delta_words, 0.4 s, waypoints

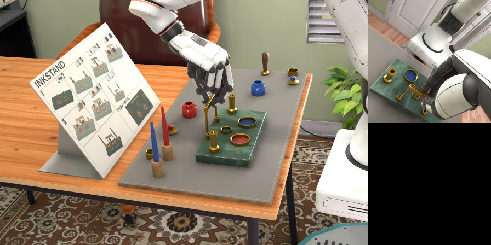R 18 634 1229, 1 100 -1, 95 -1 -30, 4, tips 21 53 176, 33 78 178, 9 78 178, -14 61 80, -31 59 72. Camera 1513, -4 50 87, 100 8 0

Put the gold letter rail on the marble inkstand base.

R right 1 down 6 away 1 tipright 1 close 4t501509498i499495498m499496498r500500500l501500500
